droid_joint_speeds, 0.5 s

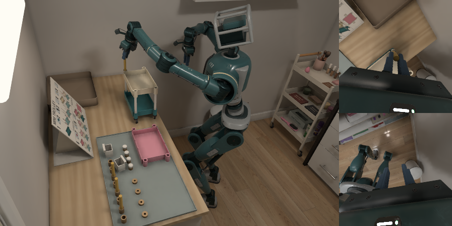R joints 107 58 -82 134 -68 99 49, 302 -197 223, 1 0 -100, 48 -88 0, 34. L joints 112 9 -92 49 -82 87 25, 635 64 325, 33 -10 -94, -27 -96 1, 13. Torso joints 344. Base. Camera 66 1424 1049, 15 -77 -61, -97 -24 7

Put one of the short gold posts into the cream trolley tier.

[0.00, 0.00, 0.00, 0.00, 0.00, 0.00, 0.00, 0.69, -0.03, 0.02, -0.01, 0.05, -0.01, -0.03, 0.03, 1.00, 0.000, 0.000, 0.000, 0.000]
